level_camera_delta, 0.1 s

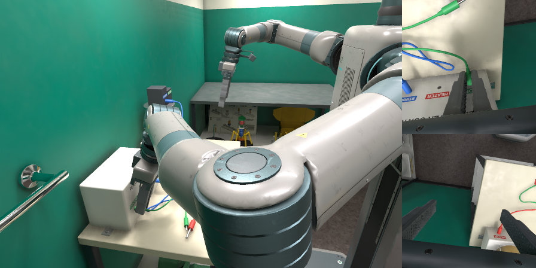R 92 307 1042, -17 99 3, -20 0 -98, 128. L -167 436 504, -31 95 6, -19 0 -98, 11. Camera 490, -1 41 91, 100 3 0

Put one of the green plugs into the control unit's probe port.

R500500500 L501500501500501500514
